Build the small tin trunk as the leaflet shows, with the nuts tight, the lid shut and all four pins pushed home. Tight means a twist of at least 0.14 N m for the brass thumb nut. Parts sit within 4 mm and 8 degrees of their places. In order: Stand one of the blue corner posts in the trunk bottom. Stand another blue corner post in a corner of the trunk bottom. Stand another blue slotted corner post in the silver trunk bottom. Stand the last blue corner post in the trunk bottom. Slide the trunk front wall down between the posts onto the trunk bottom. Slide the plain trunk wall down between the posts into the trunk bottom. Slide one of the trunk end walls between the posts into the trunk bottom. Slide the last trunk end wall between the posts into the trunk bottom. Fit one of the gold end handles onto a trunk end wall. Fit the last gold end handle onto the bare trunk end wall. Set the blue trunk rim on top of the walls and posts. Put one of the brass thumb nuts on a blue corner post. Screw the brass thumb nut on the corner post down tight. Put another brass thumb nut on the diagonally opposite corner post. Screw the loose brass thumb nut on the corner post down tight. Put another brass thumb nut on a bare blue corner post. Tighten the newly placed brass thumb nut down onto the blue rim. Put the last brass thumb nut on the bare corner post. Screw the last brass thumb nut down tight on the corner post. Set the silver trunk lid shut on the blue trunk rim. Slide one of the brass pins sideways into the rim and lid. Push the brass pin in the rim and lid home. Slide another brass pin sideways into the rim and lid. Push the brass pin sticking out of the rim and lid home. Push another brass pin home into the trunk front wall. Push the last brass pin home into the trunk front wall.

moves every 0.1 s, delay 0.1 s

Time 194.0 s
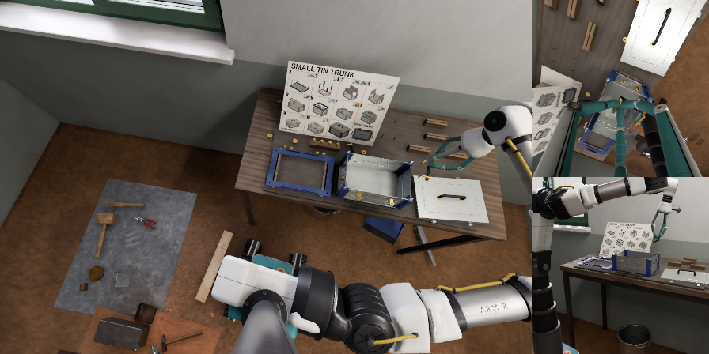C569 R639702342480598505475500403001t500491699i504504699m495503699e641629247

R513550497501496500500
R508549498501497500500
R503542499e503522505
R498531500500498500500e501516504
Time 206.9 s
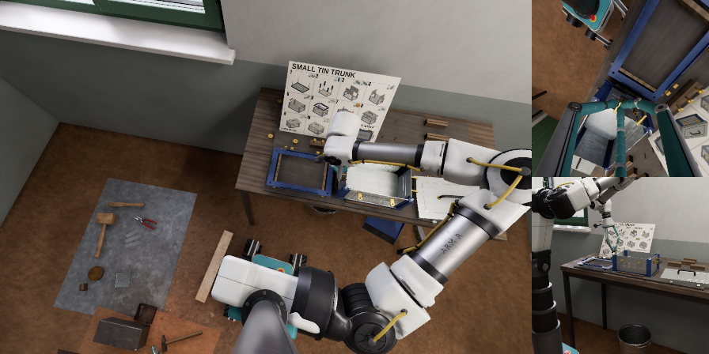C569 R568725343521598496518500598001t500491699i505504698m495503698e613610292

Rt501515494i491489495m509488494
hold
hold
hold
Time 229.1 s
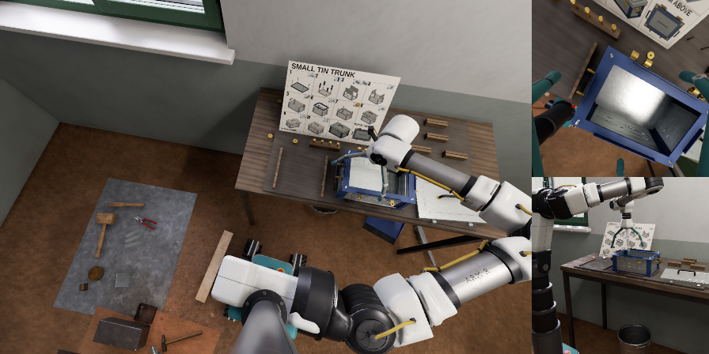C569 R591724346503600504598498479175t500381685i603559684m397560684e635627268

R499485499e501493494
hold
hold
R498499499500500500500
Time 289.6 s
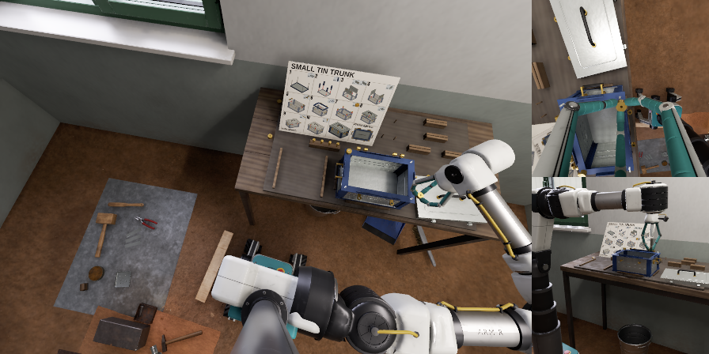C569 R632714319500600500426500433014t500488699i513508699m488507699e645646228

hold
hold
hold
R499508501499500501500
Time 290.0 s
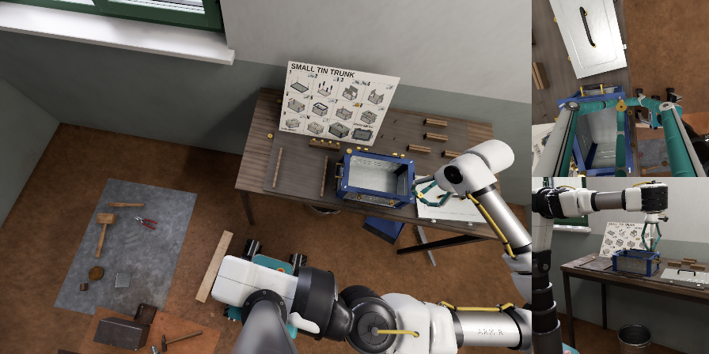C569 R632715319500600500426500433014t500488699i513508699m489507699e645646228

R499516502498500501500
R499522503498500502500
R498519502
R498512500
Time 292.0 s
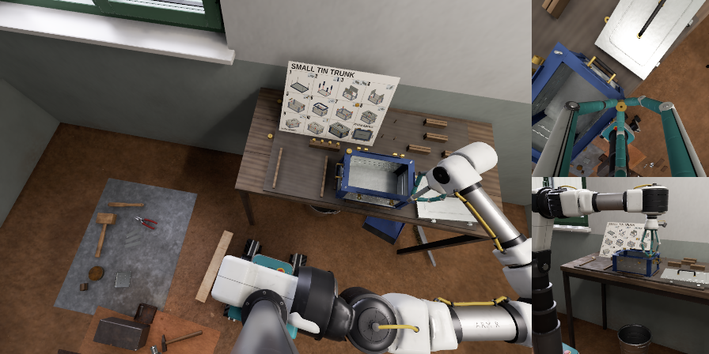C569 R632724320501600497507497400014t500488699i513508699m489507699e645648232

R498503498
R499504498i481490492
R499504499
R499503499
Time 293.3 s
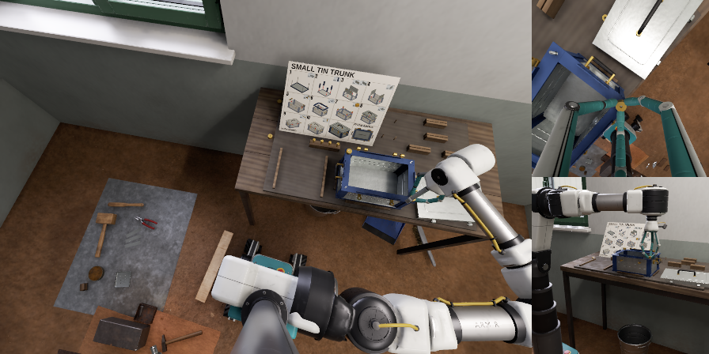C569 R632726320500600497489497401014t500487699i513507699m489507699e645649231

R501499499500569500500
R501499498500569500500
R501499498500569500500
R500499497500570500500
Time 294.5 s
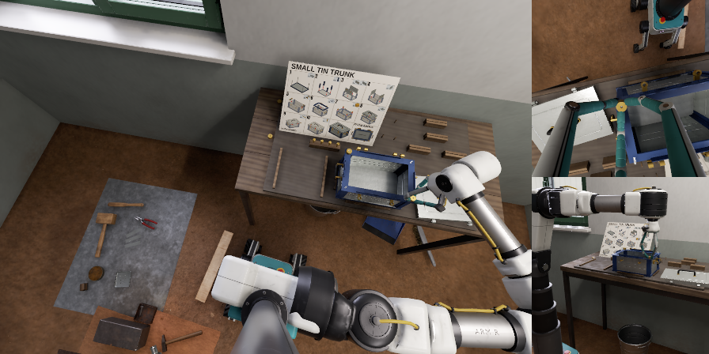C569 R632726319498600503449497586015t500488699i513508699m489508699e645651226

R497499498500570500500
R497498498500569500500
R497499499500569500500
R497499499500569500500
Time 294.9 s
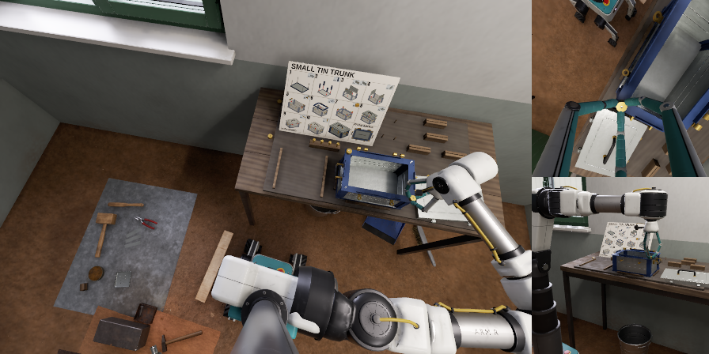C569 R632726319501600503529497596014t500488699i513508699m489508699e645652226

R497498500501570500500
R497499500501570500500
R497499501500570500500
R498499501500569500500
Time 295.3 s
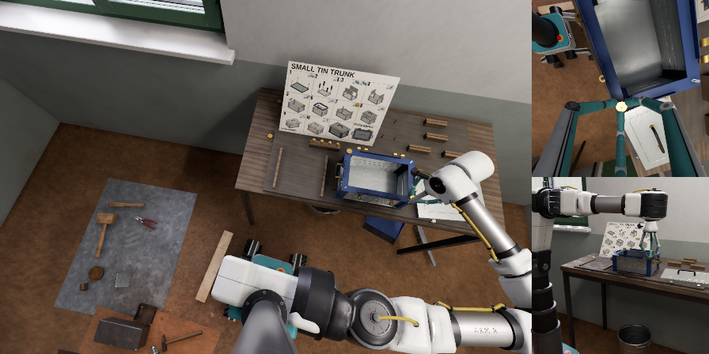C569 R631726319503600502591497542014t500488699i513508699m489507698e645652227

R498499501500569500500
R498499501500569500500
R499498501500570500500
R499499501500566500500
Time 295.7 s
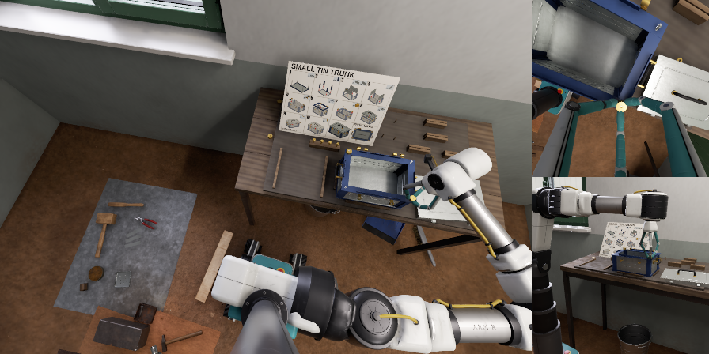C569 R631726319503600499592497462014t500488699i513508698m489507698e645653229

R499499500500546499500e501490503
R499499500500524499500
hold
R499499499
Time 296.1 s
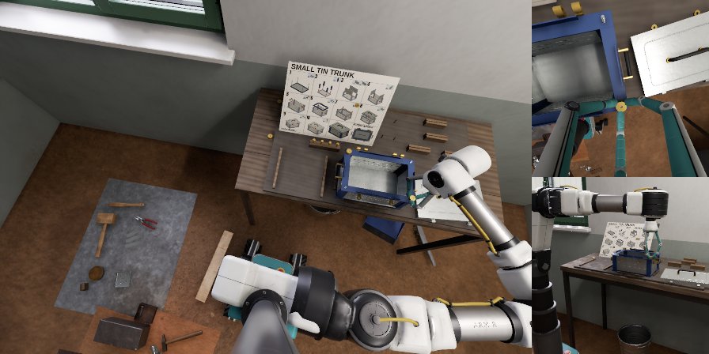C569 R631727320502600498561497421014t500488699i513508698m488507698e645652231

hold
Rt501507497i485493494m513494495
R499498499501498501500t500503499i495498498m505498498
R499498499502493502500t500499500i501500500m499500500
R500498498502475503500i501501500m499501500
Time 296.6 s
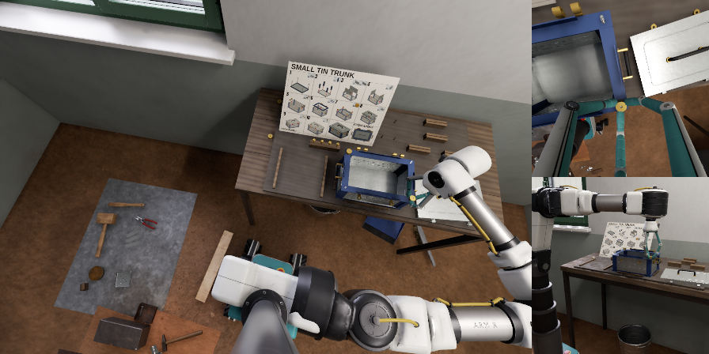C569 R631727320502600498562497422016t500487699i513508699m488507699e645651231

R501499498501456502500t500498500i501501500m499501500
R501499498500440501500t500498500i502501500m499501500
R500499499500434500500t500498500m499501500
R499499499500431500500i501500500
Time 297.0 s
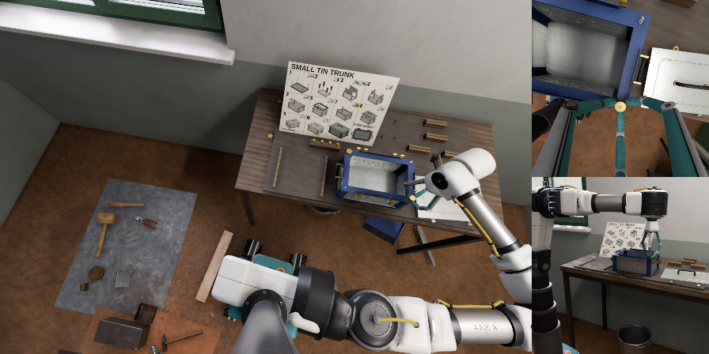C569 R632727320500600500593500463021t500484699i515510699m486508699e645652229

R498498499501430500500i499499500
R498499499500430500500
R498498499500430500500t500498500i500499500m499500500e501497497
R498499499500430500500i501500500
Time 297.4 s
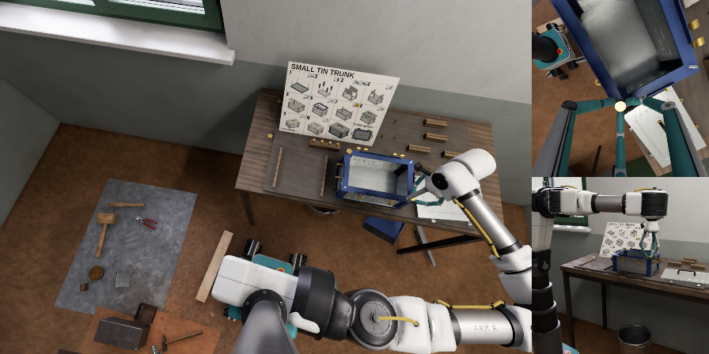C569 R632727320500600500590500544022t500483699i515509699m485509699e645652229

R499498500500430500500t500498500m499501500
R499499499500431500500
R499498500500431500500i501501500
R498499499500430500500i501501501m499500501
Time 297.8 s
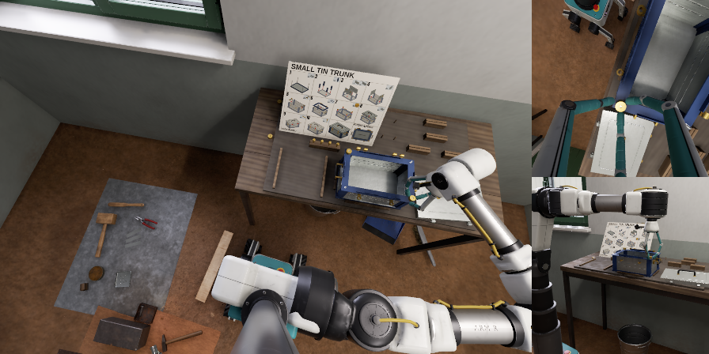C569 R632727319500600500527500596025t500481699i516509699m484510699e645652229

R498498499500430500500
R498499499500430500500
R499499499500430500500e501497497
R499499500500430500500
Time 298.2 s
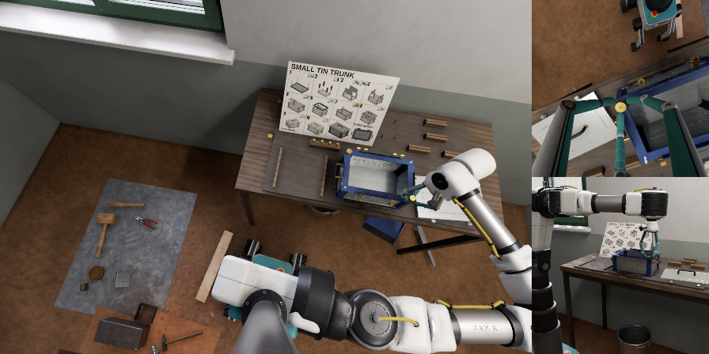C569 R632727319500600500446500584026t500481699i517510700m483510700e645652229

R499498500501430500500
R498498500500431500500
R499498499500431500500
R499498499500430499500
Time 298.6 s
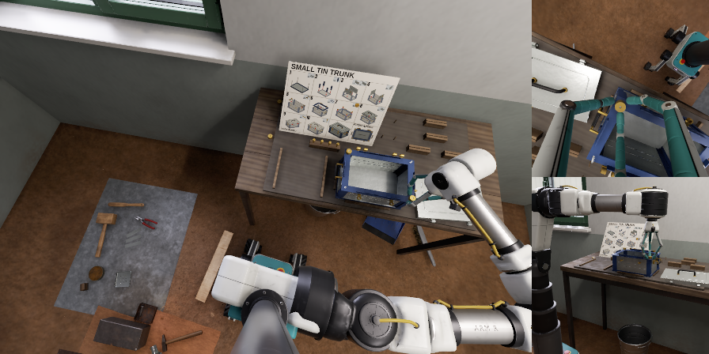C569 R632727320500600500401500516026t500481699i517510700m483510700e645651229

R499499499501430500500
R498499499501430500500
R498499499500430500500e501497498
R498499499500430499500
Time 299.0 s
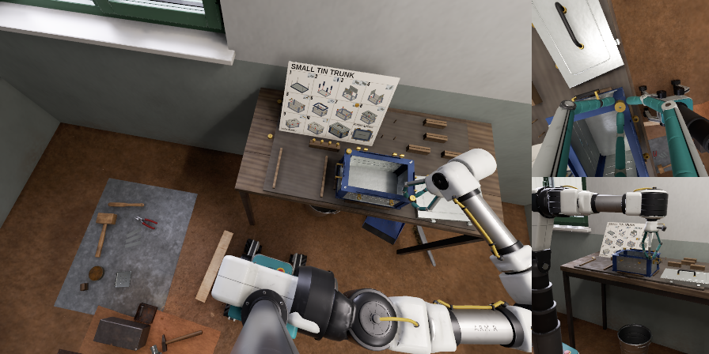C569 R632727319500600500422500438026t500481699i517510700m483510700e645652228

R498498500500430499500
R498498500500431500500
R499499499500434500500
R499499499500454500500
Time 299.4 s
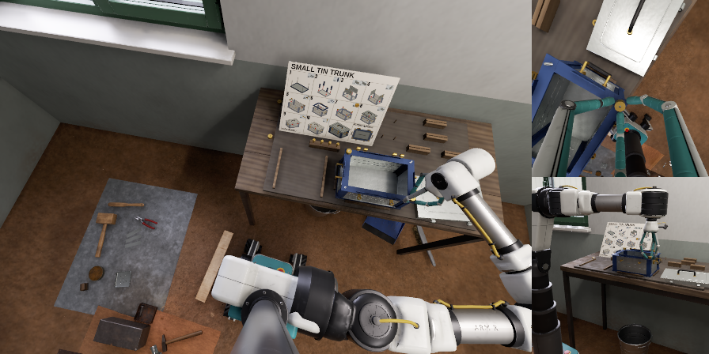C569 R632727320500600500494500400026t500481699i517510700m483510700e645651229

R499499499500476500500
hold
hold
hold
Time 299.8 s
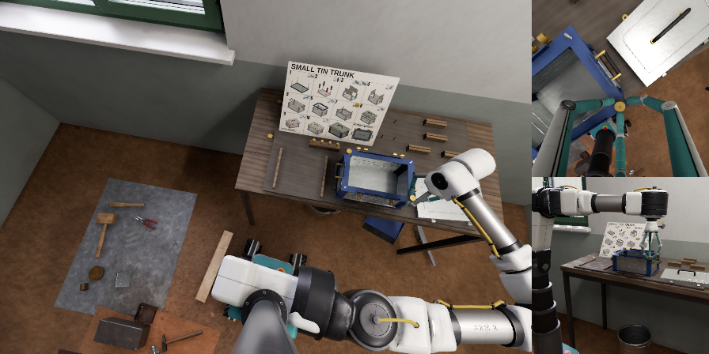C569 R632727319500600500525500403026t500481699i517510700m483510700e645652229

R498498500500502500500t500502501i497498500m503498500
R498498500500507500500t500508501i495497500m505497500
R499498500500524500500t500505500m505497500
R499499499500544500500t500507500i495497500m505497500
R499499499500560500500t500505498i496498498m504497498
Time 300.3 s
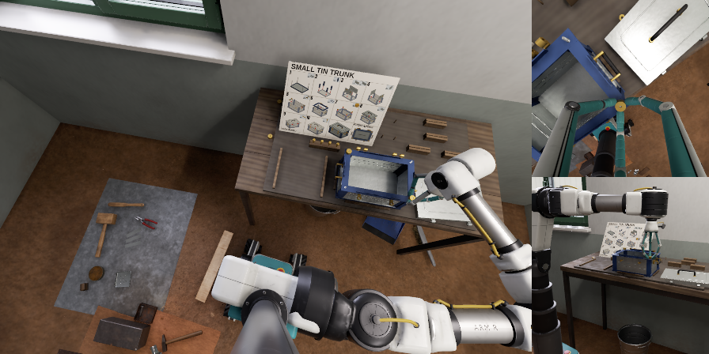C569 R632727320500600500516500401018t500485700i514508700m487508700e645652229

R499499499500567500500t500510496i490495496m510493495
R499499499500569499500t500512495i487493494m513491494e501497498
R499499499500570499500
R499498499500570500500i488493496
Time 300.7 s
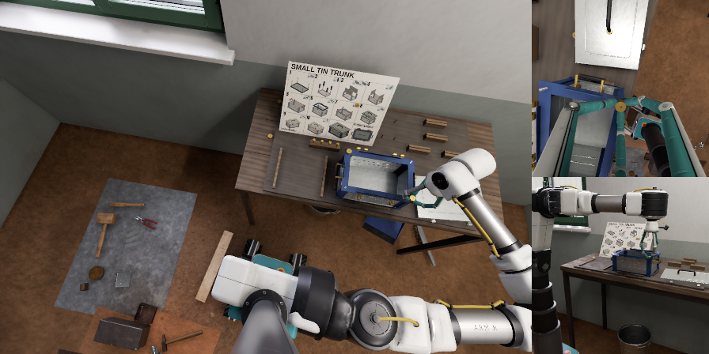C569 R632727320500600500444500417015t500487699i512507699m488508699e645652229

R499498499500570500500m512490495
R499498499500570500500
R498498499500570500500
R498498499500570500500i487492495m513489495
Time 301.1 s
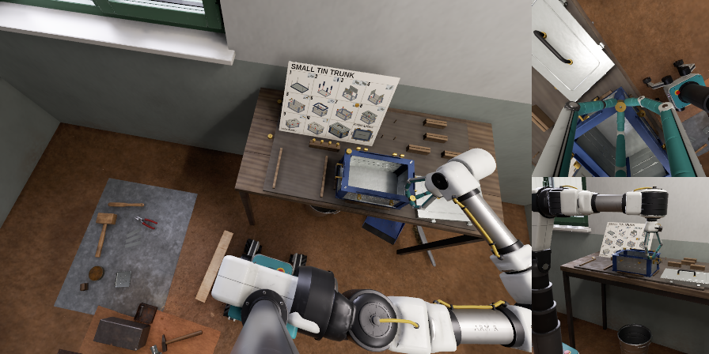C569 R632727320500600500401500486015t500487699i512508699m488508700e645652229

R498498499500570500500i488493495m512490495
R498498499500570500500
R498498499500570500500e500499500
R498498499500570500500
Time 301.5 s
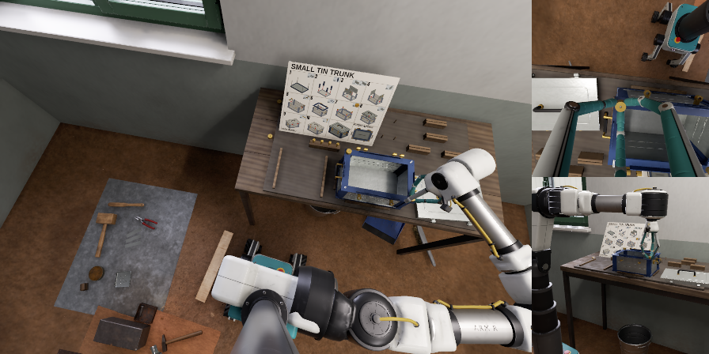C569 R632727320500600500424500565015t500487699i512508699m488508700e645652228

R498498499500570500500
R498498499500570500500
R498498499500570500500
R499498499500570500500e501497499
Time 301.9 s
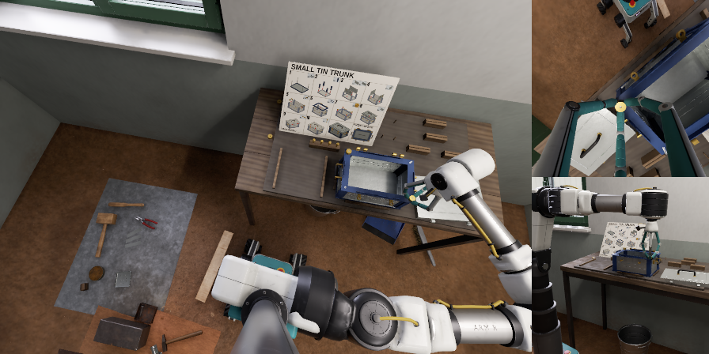C569 R632727320500600500498500600015t500487699i512508699m488508700e645652229

R499498499500570500500
R499498500500570500500m512489495
R498498500500570500500
R498498500500570500500
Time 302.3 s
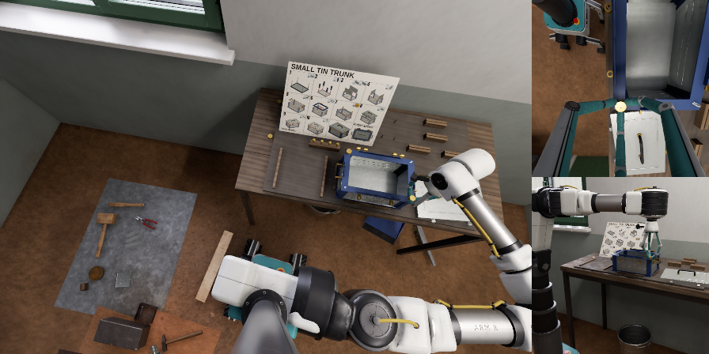C569 R632727319500600500573500568015t500487699i512507699m488507700e645651229

R499498499500570500500
R499498499500570500500
R499498499500570499500
R499498499500570499500
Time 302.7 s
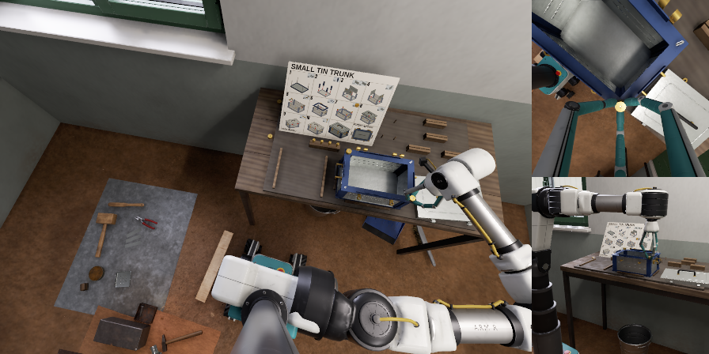C569 R632727320500600500600500491015t500487699i512507699m488507700e645652229

R499498499500567499500e501496498
R499498499501547500500
R499498499501525500500
hold
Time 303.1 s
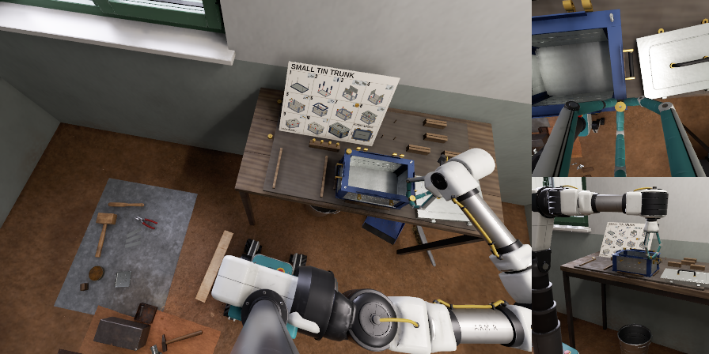C569 R632727319500600500565500424015t500486699i512507699m488507700e645651229

hold
hold
R499498500500498500500t500508498i492495497m509492496
R499497500500493500500t500503499i497498499m503497499
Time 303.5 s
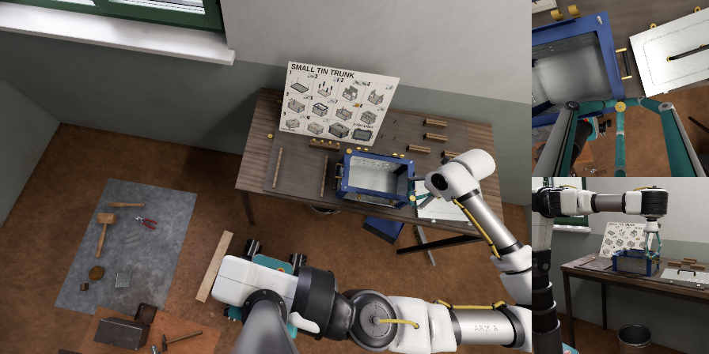C569 R632727319500600500560500420015t500486699i512507699m488507700e645651228

R499498500500475500500t500499500i501500500m499500500
R498498500500456500500t500499500i501501500m499501500
R498498499500440500500t500499500i502501500m499501500
R498498499500433500500t500498500i502501500m499502500
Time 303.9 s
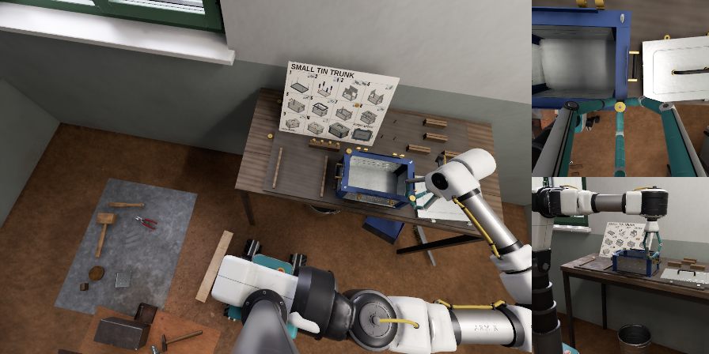C569 R632727320500600500583500444019t500484700i513509699m486507700e645651229

R499499499500431499500t500496500i503501500m497502500
R499499499500431499500
R498499499500430500500
R498498499500430500500
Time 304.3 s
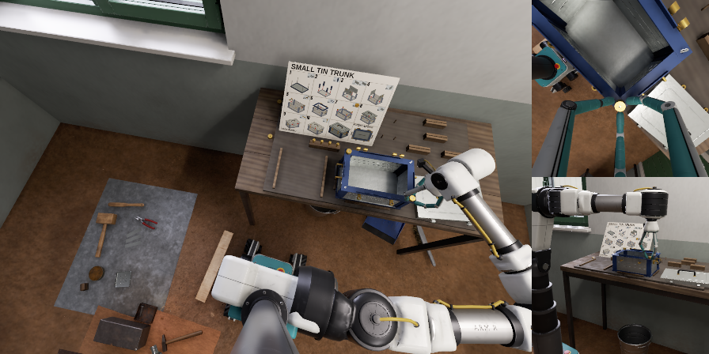C569 R632727320500600500597500523026t500480700i516510699m483509700e645652229

R498499499500430500500
R499498499500431500500e501496499
R499499499500431500500
R499498500500430500500
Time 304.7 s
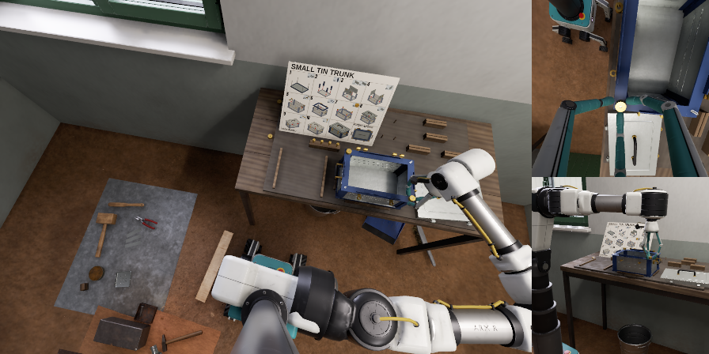C569 R632727320500600500548500588026t500480700i516510700m483510700e645652229

R498499500500430500500
R498499500500430500500
R498499499500431500500
R499498499500430499500
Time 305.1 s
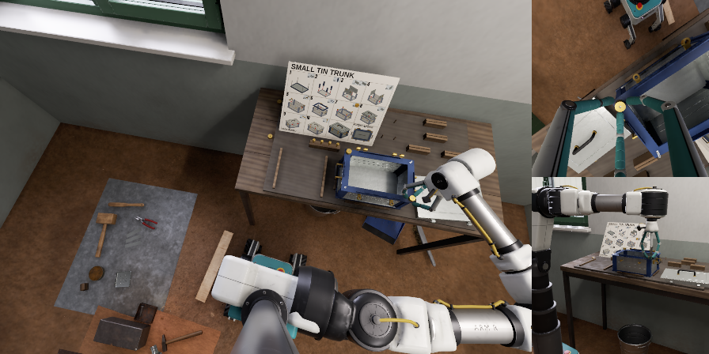C569 R632727320500600500467500594026t500480700i516510700m483510700e645652229

R499498499500430499500
R499498499500430500500
R498499499500431500500
R499499499500431500500e501497497
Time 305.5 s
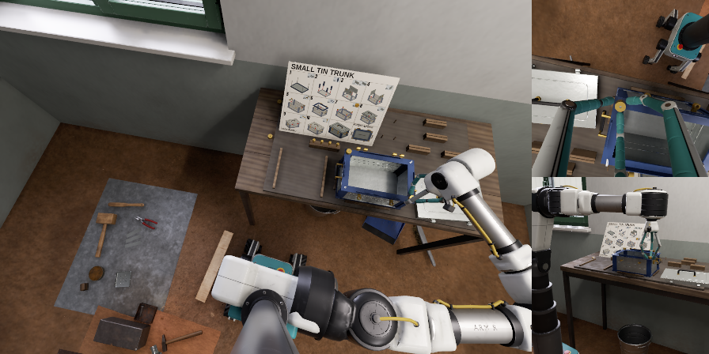C569 R632727320500600500408500538026t500480700i516510700m483510700e645652229

R499498499500430500500
R499498500500430500500
R498499500500430500500
R498499500500431500500
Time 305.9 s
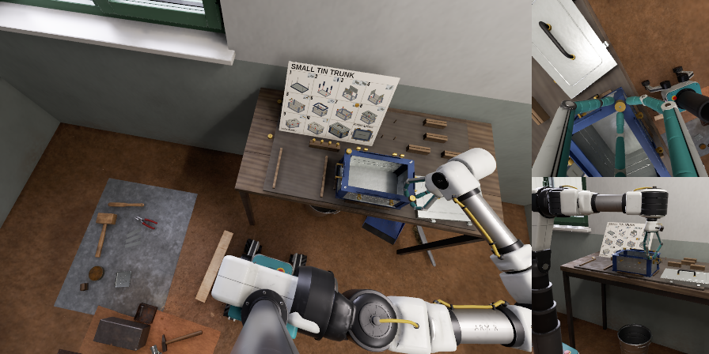C569 R632727320500600500410500457026t500480700i516510700m483510700e645651229

R498499499501430500500
R499498499501430500500
R499498499501430500500
R499498499500434499500e501497499
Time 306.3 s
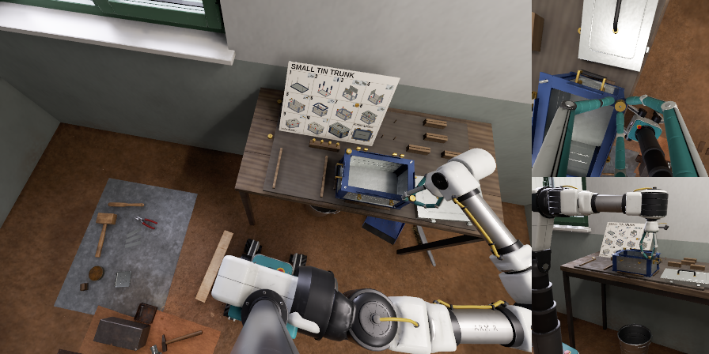C569 R632727320500600500472500404026t500480700i516510700m483510700e645652229

R498499499500454499500
R498499500500476500500
hold
hold
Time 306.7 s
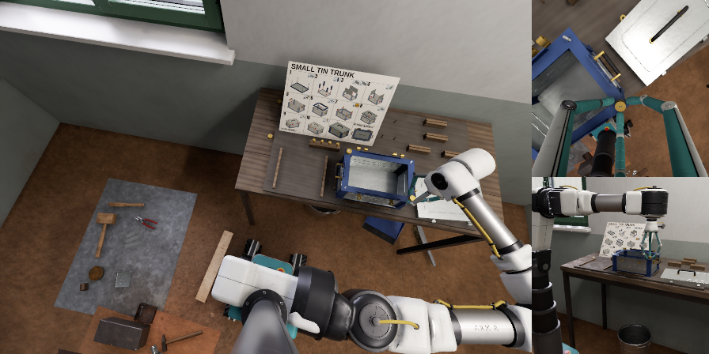C569 R632727320500600500523500403026t500480700i516510699m483510700e645651229

hold
R499498499500502500500t500504500i498498500m504498500
R499498499500507500500t500506500i496497500m506497500
R499498499500525499500t500506500
R499499499500544499500t500506499i495498500m506497499
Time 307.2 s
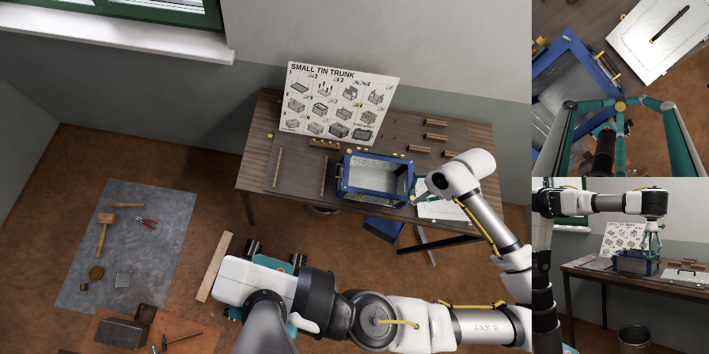C569 R632727320500600500521500402020t500484700i515508700m486508700e645651229

R498499499500560500500t500504499i496499499m505497498
R499499499500567500500t500508497i490495496m511492495
R499499499500569500500t500513495i483492493m516488493
R499498500500570500500t500515494i482491492m517487492
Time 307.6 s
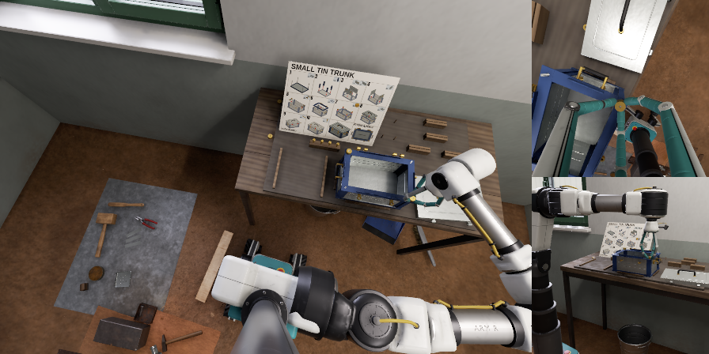C569 R632727320500600500460500408016t500486700i513507700m489508700e645651229

R499498500500570500500i483491493
R499498499500570500500i484490493m516486492e500499500
R499498499500569500500
R498498499500569499500
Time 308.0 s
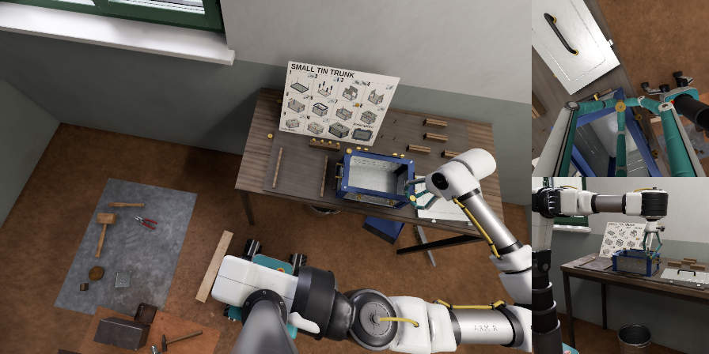C569 R632727320500600500405500468014t500487699i512507699m489508699e645652229

R499498499500570500500
R499498499500570500500
R499498499500570500500e501497499
R499498499500570500500
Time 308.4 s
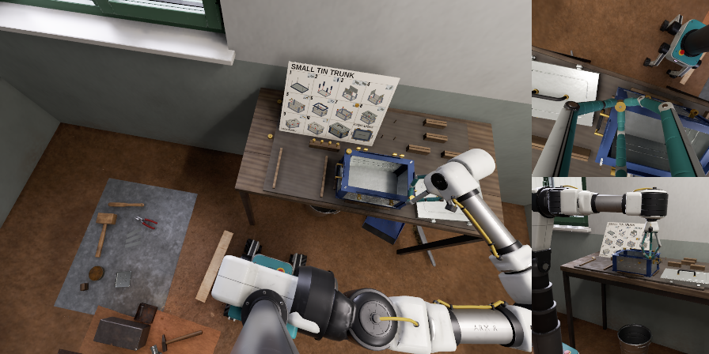C569 R632727320500600500413500549014t500487699i512507699m489508699e645652228

R499498499500570500500i483490493m515485493
R499498499500570500500
R499498499500570500500
R499498499500570500500
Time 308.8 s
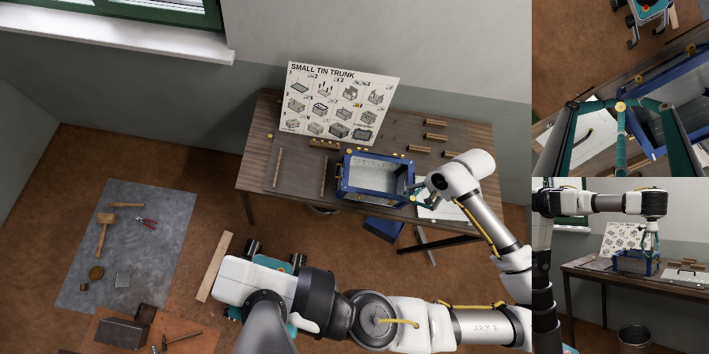C569 R632727320500600500478500598014t500487699i512507699m489508699e645651228

R499498499500570500500m515484493
R499498499500570500500
R498498499500569500500
R498498499500569500500e501496499
